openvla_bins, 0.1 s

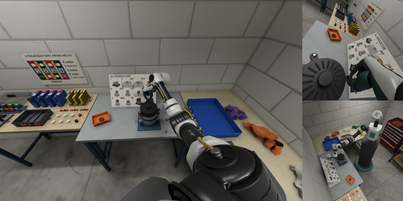R -23 -15 845, 0 75 67, -90 -29 32, 3, tips 15 34 125, 16 59 126, 6 43 75, -10 40 66, -22 39 60. Base. Head -37 41. Camera 733, 0 -75 -66

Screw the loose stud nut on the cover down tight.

128 128 128 128 154 152 0 129 131 127 128 125 127 128 128 127 128 128 127 128 128 127 128 128 128 128 128
